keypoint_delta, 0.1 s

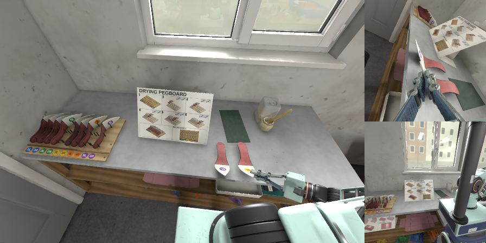R 345 697 279, -78 38 50, 4 -76 64, 3. Base. Head 6 49. Camera 761, 0 75 66, 100 0 0

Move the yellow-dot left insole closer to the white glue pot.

R549495493500495503500501497 E499500
